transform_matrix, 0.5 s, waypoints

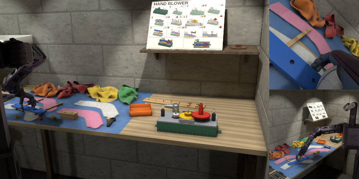R 583 -140 22, 0 0 -100, 63 -78 0, 58, tips 12 4 105, 20 75 105, 6 74 105, -8 33 56, -18 33 50. Base. Camera -1067 -275 579, 91 -29 -29, -32 -95 -4
matrix: 0.779 0.627 -0.004 0.583 0.627 -0.779 -0.002 -0.140 -0.004 -0.001 -1.000 0.022; gripper: 0.058; thumb: 0.012 0.004 0.105; index: 0.020 0.075 0.105; middle: 0.006 0.074 0.105; ring: -0.008 0.033 0.056; little: -0.018 0.033 0.050
base: 0.000 0.000 0.000

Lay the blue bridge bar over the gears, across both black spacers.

matrix: 0.780 0.626 -0.003 0.583 0.626 -0.780 -0.002 -0.140 -0.004 -0.001 -1.000 0.023; gripper: 0.043; thumb: 0.012 0.012 0.105; index: 0.020 0.066 0.105; middle: 0.006 0.065 0.105; little: -0.018 0.033 0.049
